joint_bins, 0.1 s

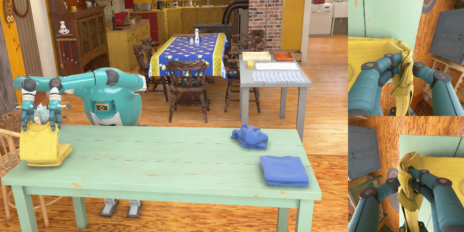R joints 128 67 -77 82 83 -73 -141, 714 -209 974, 54 6 -84, -83 -9 -54, 5, tips 0 -11 144, 12 12 145, -12 11 145. L joints 146 22 -98 52 -89 76 68, 696 -66 971, 54 7 -84, 83 10 54, 2, tips 0 9 143, 12 -10 145, -12 -10 145. Torso joints 325. Base. Camera 2297 822 1661, -92 -15 -35, -15 99 -4

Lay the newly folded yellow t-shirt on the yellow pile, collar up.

126 129 128 132 129 126 129 0 128 128 128 128 128 128 128 128 128 127 130 129 134 129 129 131 1 128 128 128 128 128 128 128 128 128 128 128 128 128
